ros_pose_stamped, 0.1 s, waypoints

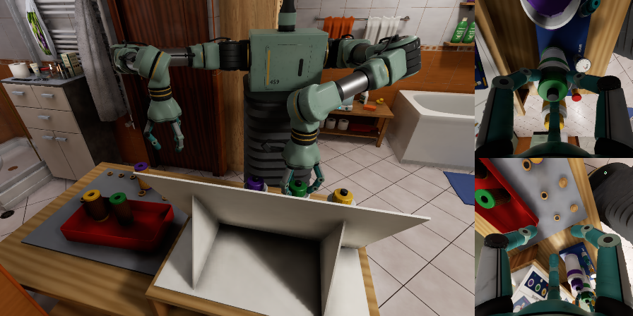R 383 -402 248, 0 0 -100, -26 96 0, 61, tips 0 -39 147, 34 19 146, -33 19 146. L 531 -33 188, 1 0 -100, -97 -23 -1, 48, tips 0 30 144, 27 -14 145, -30 -16 145. Base. Camera 1042 -192 626, -83 0 -55, 1 100 -2
right_pose: {position: {x: 0.3830, y: -0.4018, z: 0.2484}, orientation: {x: 0.132, y: -0.991, z: -0.001, w: 0.001}}
right_gripper: {position: 0.0611}
right_thumb: {thumb_x: 0.0000, thumb_y: -0.0388, thumb_z: 0.1466}
right_index: {index_x: 0.0338, index_y: 0.0194, index_z: 0.1463}
right_middle: {middle_x: -0.0329, middle_y: 0.0191, middle_z: 0.1461}
left_pose: {position: {x: 0.5314, y: -0.0332, z: 0.1879}, orientation: {x: -0.783, y: 0.622, z: -0.002, w: 0.002}}
left_gripper: {position: 0.0477}
left_thumb: {thumb_x: 0.0000, thumb_y: 0.0303, thumb_z: 0.1438}
left_index: {index_x: 0.0274, index_y: -0.0142, index_z: 0.1449}
left_middle: {middle_x: -0.0305, middle_y: -0.0159, middle_z: 0.1454}
base: {forward: 0.0000, left: 0.0000, turn_left: 0.000}

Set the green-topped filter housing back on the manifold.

right_pose: {position: {x: 0.3830, y: -0.4016, z: 0.2491}, orientation: {x: 0.129, y: -0.992, z: 0.002, w: -0.001}}
right_gripper: {position: 0.0614}
right_thumb: {thumb_x: 0.0000, thumb_y: -0.0393, thumb_z: 0.1465}
right_index: {index_x: 0.0340, index_y: 0.0195, index_z: 0.1463}
right_middle: {middle_x: -0.0326, middle_y: 0.0187, middle_z: 0.1462}
left_pose: {position: {x: 0.5312, y: -0.0333, z: 0.1880}, orientation: {x: -0.783, y: 0.621, z: -0.003, w: 0.002}}
left_gripper: {position: 0.0472}
left_thumb: {thumb_x: 0.0000, thumb_y: 0.0308, thumb_z: 0.1438}
left_index: {index_x: 0.0275, index_y: -0.0142, index_z: 0.1449}
left_middle: {middle_x: -0.0302, middle_y: -0.0172, middle_z: 0.1454}
base: {forward: -0.0001, left: 0.0000, turn_left: 0.000}
